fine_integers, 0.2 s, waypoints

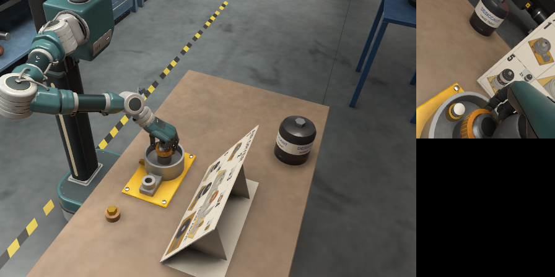R 477 -248 107, 0 -1 -100, 97 26 0, 36, tips 15 10 125, 15 77 125, 6 45 63, -10 43 56, -22 42 51. Base. Camera 875 -1130 1053, -20 71 -68, 95 32 6
47711,-24755,10746,19117,24913,-98,3584,1540,1023,12458,1521,7744,12539,612,4470,6294,-1013,4341,5573,-2196,4184,5100,0,0,0

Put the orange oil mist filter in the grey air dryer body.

47707,-24762,10189,19120,24910,-94,2080,1588,2542,12351,1651,6244,12251,614,4474,6287,-1025,4370,5552,-2130,4101,5171,-6,-2,-1
